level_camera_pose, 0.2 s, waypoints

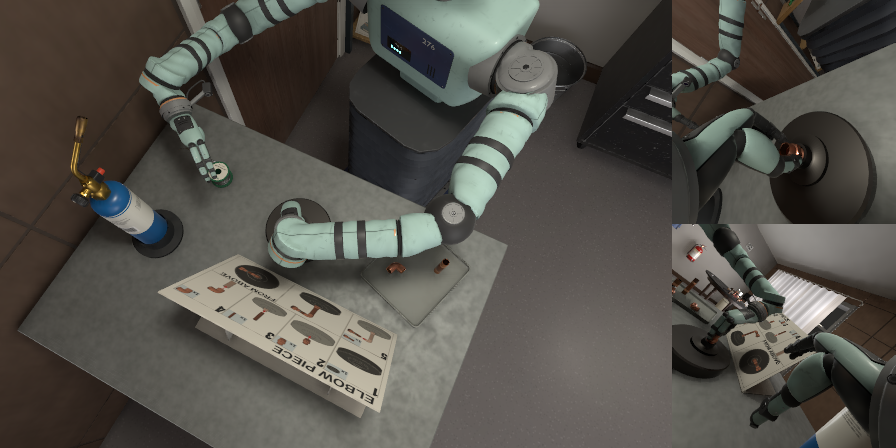R -283 814 412, 24 82 -52, 33 -57 -75, 81, tips 13 -10 103, 18 89 104, 3 90 105. L -99 911 312, 0 100 0, 25 0 -97, 8, tips 16 -25 104, 13 -54 106, 5 -38 53. Base. Camera 979, -1 95 32, 100 1 0
R429704353524582448533443425081t500500500i500500500m500500500 L475728328500600500525500403008t500500500i500500500m500500500 B500500500

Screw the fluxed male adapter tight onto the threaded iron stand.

L475728328500600500525500403000t497485495i503517495
